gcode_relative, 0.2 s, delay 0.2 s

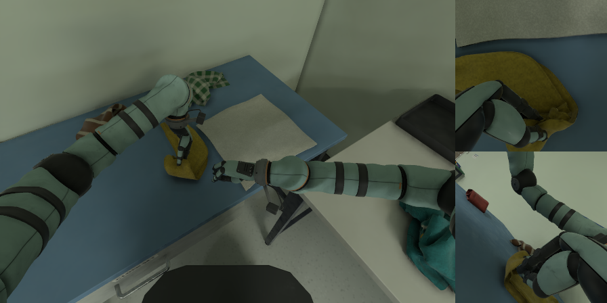R 396 28 864, 15 59 -79, 20 76 61, 0, tips 12 40 99, 21 43 106, 3 38 104. L 459 134 847, -78 16 -60, -59 12 80, 2, tips 11 -25 105, 18 -40 105, 4 -40 105. Base. Head 0 48. Camera 133 0 1364, 57 0 -82, 0 -100 0

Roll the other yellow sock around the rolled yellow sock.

T2 G91 G1 X4.6 Y-1.5 Z-7.0 A0.5 B3.9 C0.4 S0.0
